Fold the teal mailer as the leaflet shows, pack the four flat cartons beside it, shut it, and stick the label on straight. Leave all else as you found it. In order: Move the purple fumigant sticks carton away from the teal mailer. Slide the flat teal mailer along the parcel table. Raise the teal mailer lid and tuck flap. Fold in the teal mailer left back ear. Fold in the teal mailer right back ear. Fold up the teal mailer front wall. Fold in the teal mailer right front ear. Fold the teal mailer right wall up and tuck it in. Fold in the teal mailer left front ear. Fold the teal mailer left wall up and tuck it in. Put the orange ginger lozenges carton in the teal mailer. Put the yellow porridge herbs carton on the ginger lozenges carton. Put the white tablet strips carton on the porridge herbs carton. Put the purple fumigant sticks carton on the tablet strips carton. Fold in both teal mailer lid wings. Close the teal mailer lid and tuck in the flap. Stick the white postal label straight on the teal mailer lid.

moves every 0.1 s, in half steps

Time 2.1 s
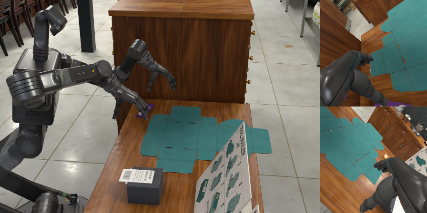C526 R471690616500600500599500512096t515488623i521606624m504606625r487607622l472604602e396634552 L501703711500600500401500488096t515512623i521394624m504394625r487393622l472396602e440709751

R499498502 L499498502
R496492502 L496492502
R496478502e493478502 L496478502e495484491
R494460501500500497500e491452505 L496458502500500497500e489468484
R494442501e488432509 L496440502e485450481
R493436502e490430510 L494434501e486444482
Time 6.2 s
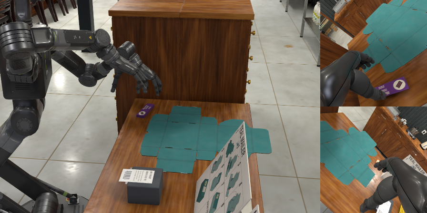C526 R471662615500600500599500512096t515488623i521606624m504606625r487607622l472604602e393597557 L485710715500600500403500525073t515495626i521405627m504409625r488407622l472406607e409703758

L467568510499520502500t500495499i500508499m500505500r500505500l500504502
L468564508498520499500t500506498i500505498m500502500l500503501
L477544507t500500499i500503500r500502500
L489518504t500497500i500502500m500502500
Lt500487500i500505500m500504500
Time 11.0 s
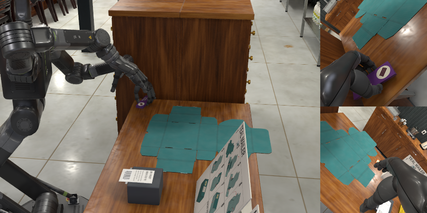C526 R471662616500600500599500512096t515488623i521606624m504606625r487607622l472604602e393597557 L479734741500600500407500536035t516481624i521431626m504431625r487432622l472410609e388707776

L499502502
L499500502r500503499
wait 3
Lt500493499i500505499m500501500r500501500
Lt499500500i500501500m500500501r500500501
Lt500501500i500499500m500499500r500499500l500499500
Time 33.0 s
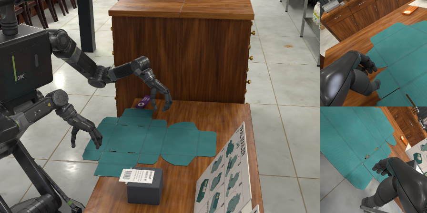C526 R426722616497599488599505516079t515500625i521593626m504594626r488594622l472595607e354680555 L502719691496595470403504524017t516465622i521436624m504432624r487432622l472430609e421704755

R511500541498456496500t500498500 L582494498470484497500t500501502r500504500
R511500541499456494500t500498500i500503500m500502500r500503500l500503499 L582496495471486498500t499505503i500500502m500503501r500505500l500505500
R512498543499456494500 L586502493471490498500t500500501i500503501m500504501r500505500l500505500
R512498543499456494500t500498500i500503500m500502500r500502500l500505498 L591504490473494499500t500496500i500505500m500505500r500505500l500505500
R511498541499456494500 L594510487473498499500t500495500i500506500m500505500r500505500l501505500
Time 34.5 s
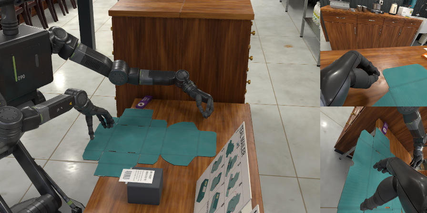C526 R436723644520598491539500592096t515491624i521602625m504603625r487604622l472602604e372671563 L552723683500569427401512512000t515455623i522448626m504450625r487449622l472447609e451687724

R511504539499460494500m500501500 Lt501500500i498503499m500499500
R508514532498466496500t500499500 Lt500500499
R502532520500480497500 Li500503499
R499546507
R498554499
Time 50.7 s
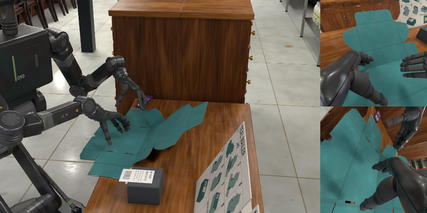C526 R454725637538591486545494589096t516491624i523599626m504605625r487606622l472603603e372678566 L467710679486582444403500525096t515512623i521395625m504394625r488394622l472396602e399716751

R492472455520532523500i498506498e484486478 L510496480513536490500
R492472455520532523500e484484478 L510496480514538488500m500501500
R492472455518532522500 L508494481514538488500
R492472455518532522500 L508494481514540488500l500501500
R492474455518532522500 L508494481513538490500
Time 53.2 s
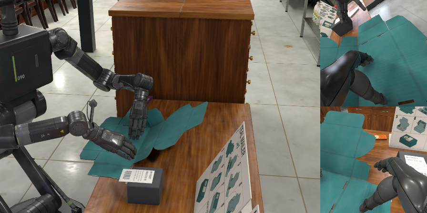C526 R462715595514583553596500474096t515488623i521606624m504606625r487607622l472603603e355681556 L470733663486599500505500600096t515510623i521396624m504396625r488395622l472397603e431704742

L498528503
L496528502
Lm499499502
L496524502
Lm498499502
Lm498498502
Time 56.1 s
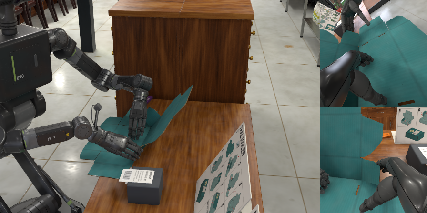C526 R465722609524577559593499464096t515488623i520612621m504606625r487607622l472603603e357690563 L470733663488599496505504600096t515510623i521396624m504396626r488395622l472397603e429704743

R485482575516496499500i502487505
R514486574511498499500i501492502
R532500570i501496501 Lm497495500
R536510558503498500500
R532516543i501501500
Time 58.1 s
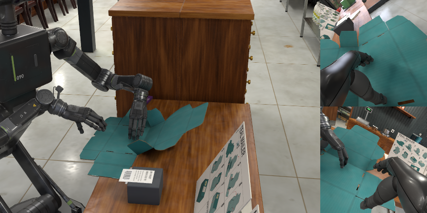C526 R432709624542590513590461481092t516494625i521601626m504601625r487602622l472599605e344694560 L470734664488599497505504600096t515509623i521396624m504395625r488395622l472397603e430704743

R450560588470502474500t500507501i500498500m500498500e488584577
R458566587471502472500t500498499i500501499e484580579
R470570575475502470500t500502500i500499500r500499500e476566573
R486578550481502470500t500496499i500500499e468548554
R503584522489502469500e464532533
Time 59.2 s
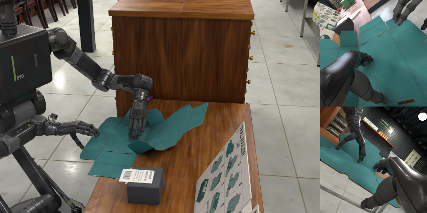C526 R425733643570571492570429492090t515495624i521599626m504599625r487600622l472600605e335713579 L470734664488599497505504600096t516508623i521396624m504395625r488395622l472397603e430704743

R526500490501500498500 Lm497495500
R549496485500500497500
R558476481499500494500
R545454487499498494500e535486491 Lm497496501
R530432491e531482486
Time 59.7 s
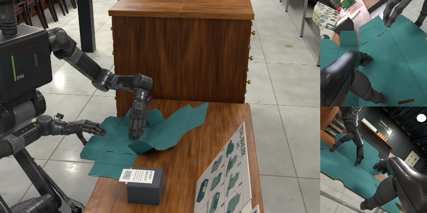C526 R433729641572569492568428492093t515491623i521599626m504599625r487600622l472600605e340711578 L470734664488599497505503600096t516508624i521396624m504395625r488395622l472397603e430704743

R529422492500500500500t500503501i500501500m500501500r500501500e537480488
R539422492501500506500e545476492 Lt500499500
R551434489502498514500t501506502i500502500m500502500r500502500l500501499e557470491
R568454487503496522500t502507503e567464492 Lm499497501
R583472484504494528500e575458492
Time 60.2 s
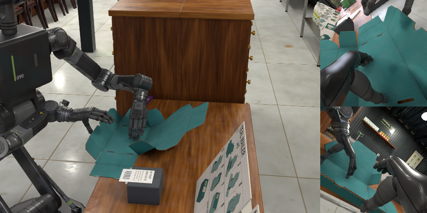C526 R442715639567574493574433493096t514488623i521602625m504601625r487602622l472600604e351705576 L470734664488599497505503600096t516507623i521396624m503394625r488395622l472397603e430704743

R595490482503496532500t502508503l500501500e580452499 Lm500498501
R600504479503498535500t503509503e579450506
R588516482502500530500e565460510
R571522484503500522500t502509503 Lm500498501
R541518489501500511500
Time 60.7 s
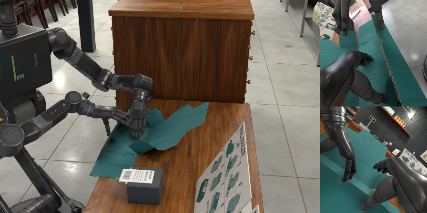C526 R460716636547588496588453493096t515490624i521602626m504601625r487602622l472601604e367695577 L470734663488599497504503600096t516508623i521396624m503394625r488395622l472397603e430704743

R521508493 Lm500499501
R505502496t501509503
R496498499t500509502
R464492505500500497500t500508502 Lt499499500m500499502
R427488512
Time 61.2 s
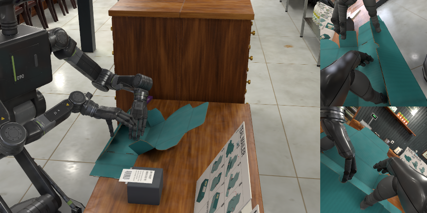C526 R460716636545589496589455493092t516495625i521602626m504601625r487602622l472601604e368695577 L470734663488599497504503600096t516508623i521396624m504394625r488395622l472397603e430704743

R405502518500500500500t500505501e457524487 Lm500500502
R408520517501500506500t500501500e459524491 Lm500500502
R439522511t500499499e472516496
R472512504t499495499e486508499
Rt499494499
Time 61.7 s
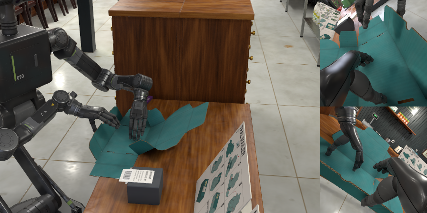C526 R444718639544590496590456493089t516498625i521602626m504601625r487602622l472601604e360699575 L470734664488599497504503600096t516507623i521396624m504394625r488395622l472397603e430704743

Rt499494499 Lm501501501
Lt498499500
hold
hold
R502502497 Lm500502502
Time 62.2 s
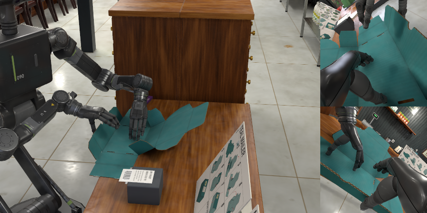C526 R444718639544590496590456493095t515492624i521602626m504601625r487602622l472601604e360699575 L470734663488599497504503600096t516508623i521396624m504394625r488395622l472397603e430704743

hold
hold
Lt498498500
Lm501502502
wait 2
R497504455513500503500
R493506414525498507500 Lm501503502
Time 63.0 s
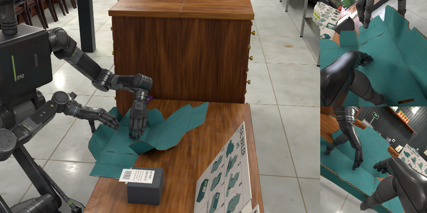C526 R443718636543590500590457491095t515492624i521602626m504601625r487602622l472601604e359699574 L470734664488599497504503600096t516508623i521396624m504394625r488395622l472397603e430704743

R490510383533496510500e411458406
R491510384534496511500e416448412 Lt497498500
R503506398534498511500t500504501m500499500r500496500l500497502e437450431 Lm501503503
R519500416533502510500t500510502i500498501m500498500e463456453
R543494445530504511500t500520503i500493502m500495500r500496500
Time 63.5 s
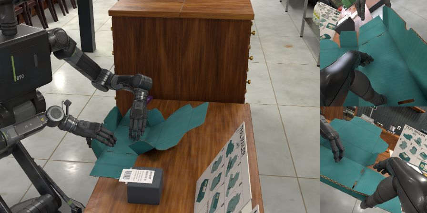C526 R442720615536591523593467484092t515494625i521601626m504601625r488599622l472599605e342689556 L470734663488599497504504600096t515508623i521396624m504395625r488395622l472397603e430704743

R561488467524506511500t501529503i499487503m500492501
R573488494523504513500t500523501m500494500 Lt498498501m501503502
R575490515522498514500t500514500i500494501m500496500r500498500l500498501
R566494539521494516500t500502499i500500499m500499500
R553496556516492515500t501472496i501512497m500506500r500503500l500502499
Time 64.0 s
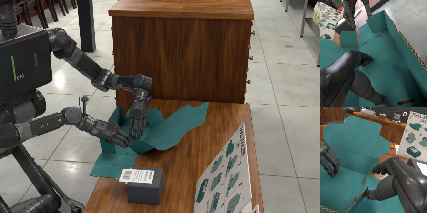C526 R457718614526588540596481478057t514518627i520587629m504593626r488596622l472597606e355683558 L470733663488599497504504600096t515509623i521396624m504396626r488395622l472397603e429704743

R530500572510494513500t501467495i501512497
R512504573504496511500t502468494e547502531
R500510553t502481495i500506498 Lt498497500
R498506522501498506500t502495499i500506498m500502500r499500500l500501499 Lm500502501
R495480486503500502500t501503501i500510497m500503500
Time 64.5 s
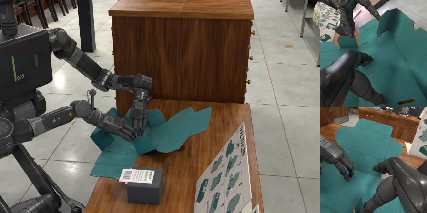C526 R460718628518588544598489481096t514482621i521595627m504599626r487601622l472600605e364683563 L471733663488599497504504600096t516508623i521396624m504395626r488395622l472397603e430704743

R489458466506500505500t501517505i500506499m500501500r500502500l500502499
R475448445508502506500t501526506i500498500m500496500
R459454435509502505500t501525505i500494501l500499501
R439480422512504501500t500512502i500496501m500498500l500501500
R424504418512506497500t500493499i500504499m500503500r500501500 Lt497497501
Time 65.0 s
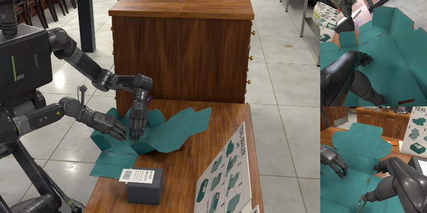C526 R451709614517585550597493479072t515509627i521595627m504597626r487603622l472601604e355678554 L470734663488599497504503600096t515509623i521396624m504395625r488395622l472397603e430704743

R417524415512506497500t500481497i500509498m500507500r500502500l500502499e380496452
R418532416512506494500m500505500r500501500l500501499e378490461
R427542415511506493500t500490497m500504499r500501500l500502499e384486470 Lm501503502
R435552417511506493500
R445564414511506493500i500501500 Lt498497500
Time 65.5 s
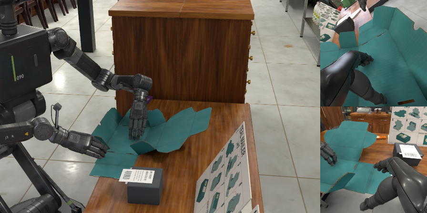C526 R433717595524579556596490473096t515491624i521604625m504604625r487604622l472603603e327676546 L470734663488599497504503600096t515508623i521396624m504395625r488395622l472397603e430704743

R452570415510506490500
R460568424510506490500t500499500
R467562431509506492500 Lm501503503
R476552443508506493500
R487534462 Lt499497501
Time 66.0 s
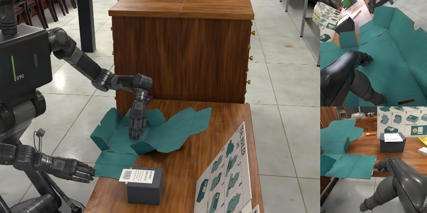C526 R425731579533573560593485467096t515489624i521603625m504604625r487605622l472603603e315674545 L470733663488599497504504600096t515508623i521396624m504395625r488395622l472397603e430704743

R495516484501502498500
hold
hold
hold
Lt499498500m502502502
hold
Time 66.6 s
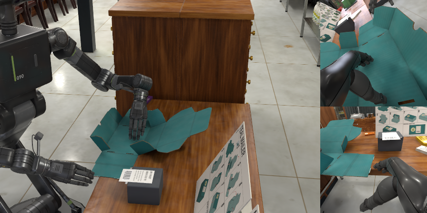C526 R424732578533573560593485467096t515490624i521603625m504604625r487605622l472603603e314675546 L470733663489599497504504600096t515508623i521396624m504396626r488395622l472397603e429704743

R505500504
hold
Lm501502501
hold
hold
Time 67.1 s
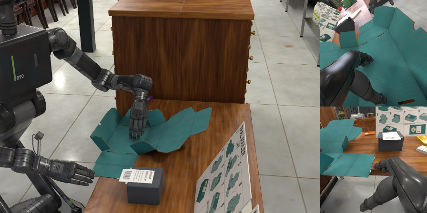C526 R424732579533573560593485467096t515490624i521603625m504604625r487605622l472603603e314675546 L470734663489599497504503600096t515508623i521396624m504395625r488395622l472397603e430704743

hold
Re492514507 Lt499498500
Re487526513 Lm501502502
Re487536517
Re485536519
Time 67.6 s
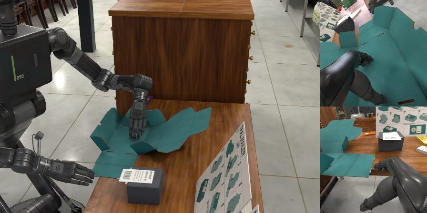C526 R424732579533573560593485467096t515490624i521603625m504604625r487605622l472603603e312679548 L470734663489599497504503600096t515508623i521396624m504395625r488395622l472397603e430704743

Re487538520
Re487540523
Re488542526
hold
hold
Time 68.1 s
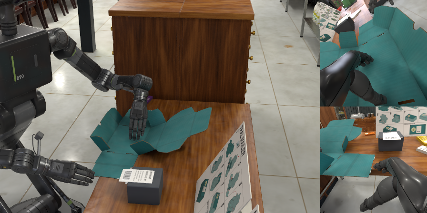C526 R424732579533572560593485467096t515490624i521603625m504604625r487605622l472603603e310687553 L470734663489599497504503600096t515508623i521396624m504395625r488395622l472397603e430704743

Re499506504 Lt500498501
hold
Lm501502503
hold
hold
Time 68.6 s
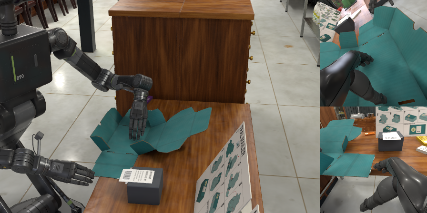C526 R424732579533573560593485467096t515490624i521603625m504604625r487605622l472603603e310688553 L471733663489599497504504600096t515508623i521396624m504396626r488395622l472397603e430704743

R503528502 Lt500498500
R504554505
R505568514 Lm500502501
R507554521
R510534536 Lt500497501
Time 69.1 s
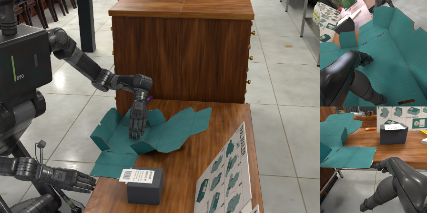C526 R425743582533572560593485467096t515490624i521603625m504604625r487605622l472603603e311693557 L470734663489599497504504600096t515508623i521396624m504395625r488395622l472397603e430704743

R513508545 Lt500497501
R511474539 Lm501501502
R509446525
R506430515
R509428515499498502500
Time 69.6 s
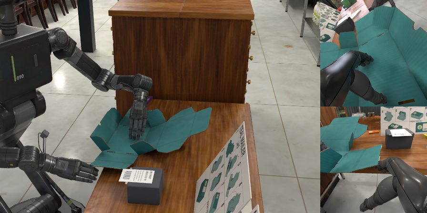C526 R426734589534573560593485467096t515490624i520603625m504604625r487605622l472603603e312693557 L470733663489599497504503600096t515508623i521396624m504395625r488395622l472397603e430704743

R515428519497490508500i501502499 Lt500498500
R524428524495482516500t500499500i501503499m500501500r500501500
R529434535495482516500
R529440548493488512500i501505498r500501500l500501500 Lt500498501
R525448562493500502500t500499500i501506498m500501501r500501500l500501499
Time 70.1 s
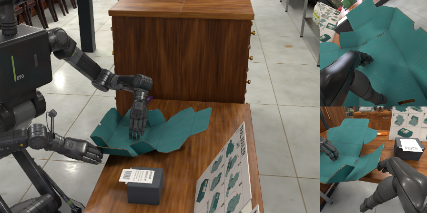C526 R431719597521578560597492477096t515489623i521604625m504605625r487606622l472603603e321690554 L471733663489599497504504600096t515508623i521396624m504395625r488395622l472397603e430704743

R521452574494508495500m500501500r500501500 Lt500497501
R519460586496510492500m500501500 Lt500498500
R520468592498508493500i501503499
R522482596499506494500i501501500
R522494596i501499500
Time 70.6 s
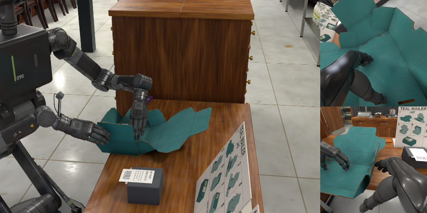C526 R436711617529578556594486470096t515488623i521610623m504606625r487607622l473601604e330699561 L470733663489599497504504600096t515508623i521396624m504395625r488395622l472397603e430704743

R520508594498500499500i501498501
R518516588496500502500i501497501e550536554
R514520569494500501500 Lt500498501
R511514541494500501500i500495502 Lm500502501
R501502493
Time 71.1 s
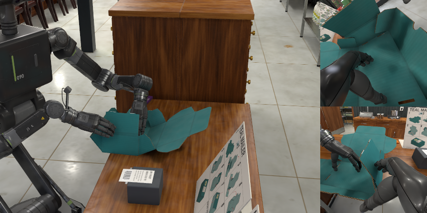C526 R439714633530579553594485470096t515488623i522609623m504606625r487607622l473601604e340707572 L470733663488599497504503600096t515508624i521396624m504395625r488395622l472397603e430704743

R492490451498500499500i500494502
R487486416498502496500i499494502
R484490407496504495500 Lt500499500
R483500401494504495500i500498501
R484506409492504497500
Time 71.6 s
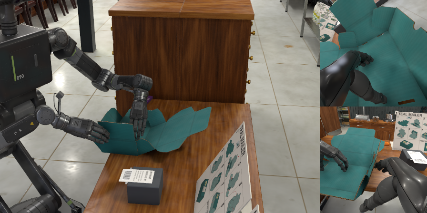C526 R435712614534580550593481468096t515488623i521604625m504606625r487607622l473601604e330701563 L470734663488599497504503600096t515508623i521396624m504395625r488395622l472397603e430704743

R491508437i500501500 Lm501501502
R498504470i500502499
hold
R503500500
hold
Ri500505498
hold
L495510504
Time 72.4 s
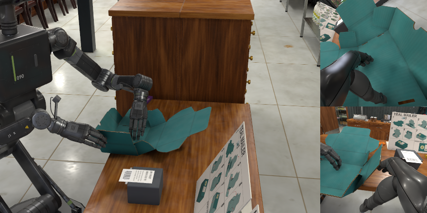C526 R434713608534581548592480468096t515488623i521602625m504606625r487607622l473601604e325698560 L470734663488599497504503600096t515508623i521396624m504395625r488395622l472397603e430704743

Ri501504499 L495480504m501501502
L498452503t500497501i500501501m501504503r500501500l500501501
L505434504504502501500t500501501m501504501
L513442510503504500500t500500501i500504501m499504499r500504500l500503502
L518458516501506498500
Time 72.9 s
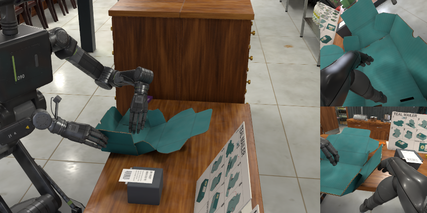C526 R434713608534581548593480468096t515488623i521606624m504606625r487607622l473601604e325698560 L471724664487599501505500600094t515507624i521397625m505399627r488397622l472399604e434701743

L524470518501508498500t500497500i500505500m499500498r500503500l500503501
L524476518500508497500t500498500i500501500m500498499r500503500
L526478518498508499500t500492502i500504501m500501500r500505500l500503502
L524478518500508497500t500500499i500501500m500502500r500501500l500502501
L525478520500508497500t500497499i500504500m500505500r500504500l500504502
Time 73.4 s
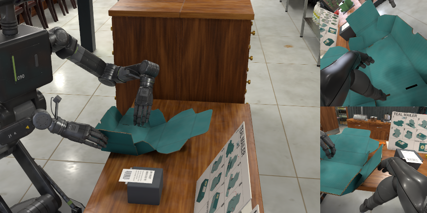C526 R434713608534581548593480468096t515488623i521606624m504606625r487607622l473601604e325698560 L476719668488599501511500599087t515503626i521402626m504400625r488402622l472402606e438697743

L524478518500508497500t500501499m500505500r500504500
L524478518500508497500t499497500i500503500m500505500l500504502
L522478517500508497500t500495500i500504500m500505500r500504500
L524478518500508497500t500496500m500505500r500504500l501504502
L525478520500508497500t500497500i500503500m500505500r500504500
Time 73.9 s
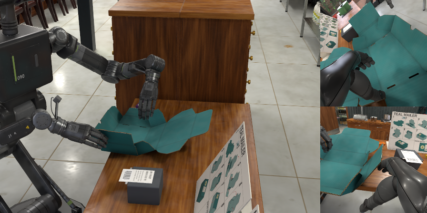C526 R434713608534581548593480468096t515488623i521606624m504606625r487607622l473601604e325698560 L483714673491600501518501598075t515498625i521408626m504408625r488408622l472408608e441693743

L524476518500508497500t500497500i500503500m500505500r500504500l500504501
L522476520501508498500t500496500i500503500m500505500r500504500l500503500
L524476518500508497500t500492500i500508500m500505500r500505500l500505500
L524478518500508497500t500497500i500503500m500505500r500505500
L524478518500506497500t500497500i500503500m500505500r500505500l500505500
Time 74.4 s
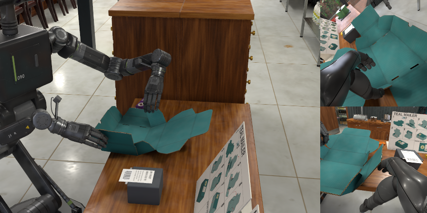C526 R434713608534581548593480468096t515488623i521606624m504606625r487607622l473601604e325698560 L489709677493600501525501597061t515492625i521415626m504415625r488415622l473415609e445688742

L524478518500508497500t500497500i500504500m500505500r500505500
L521492516i500504500m500505500r500505500l500503500
L515520507501504498500t500496500i500504500
L509546502t500496500i500504500m500503500r500503500l500502500
L507558498t500496500i500504500
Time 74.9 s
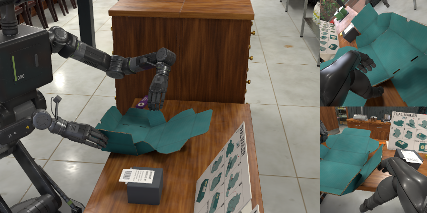C526 R434713608534581548593480468096t515488623i521606624m504606625r487607622l473601604e325698560 L494711680494600502528500596052t515488625i521420626m504422625r488421622l473419609e447687741

L507556498t500496500i500505500m500505500r500505500l500505500
L505546496t500496500i500506500m500505500r500505500l500505500
L504532495t500495500i500506500m500505500r500505500l500505500
L499514494t500495500i500506500m500505500r500505500l500505500
L496504495t500495500i500506500m500505500r500505500l500505500
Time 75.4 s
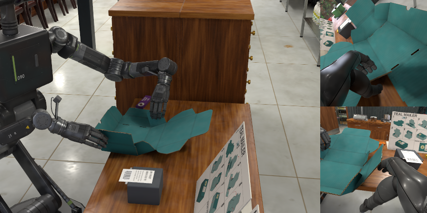C526 R434713608534581548593480468096t515488623i521606624m504606625r487607622l473601604e325698560 L495720680494600502528500596039t515482625i521427626m504428625r488427622l473425609e445689740

L496498495t500495500i500506500m500505500r500505500l500505500
L496496495t500495500i500506500m500505500r500506500l500505500
L496496495t500495500i500507500m500505500r500506500l500505500
L496496495t500494500i500507500m500505500r500506500l500505500
L496498495t500494500i500507500m500505500r500506500l500505500
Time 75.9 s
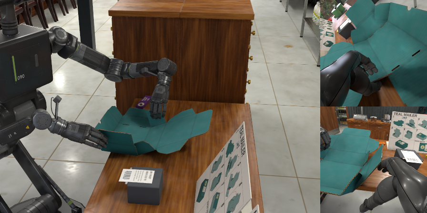C526 R434713608534581548593480468096t515488623i521606624m504606625r487607622l473601604e325698560 L495720678494600502528500596024t515475625i521437626m504435625r488436622l472433609e445690739

L498496493t499494500i500507500m500505500r500506500l500505500
L498496493t499494500i500507500m500505500r500506500l500505500
L496496495t500494500i500507500m500505500r500506500l500505500
L496498495t500493499i500506499m500505499r500506500l500505500
L495498494t500493499m500505500r500505500l500505500
